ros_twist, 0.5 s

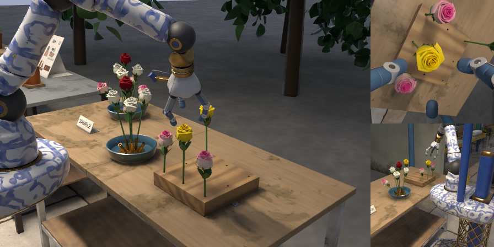R 464 -287 243, 30 24 -92, 95 -4 30, 73, tips 0 -44 146, 39 22 146, -39 22 146. Base. Camera -237 -1074 611, 62 70 -35, 75 -66 2

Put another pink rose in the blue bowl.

twist: {linear: {x: -0.014, y: -0.138, z: -0.090}, angular: {x: -0.14, y: 0.12, z: -0.33}}
gripper: {position: 0.073}
thumb: {thumb_x: 0.000, thumb_y: 0.000, thumb_z: 0.000}
index: {index_x: 0.000, index_y: 0.000, index_z: 0.000}
middle: {middle_x: 0.000, middle_y: 0.000, middle_z: 0.000}
cmd_vel: {linear: {x: 0.000, y: 0.000}, angular: {z: 0.000}}
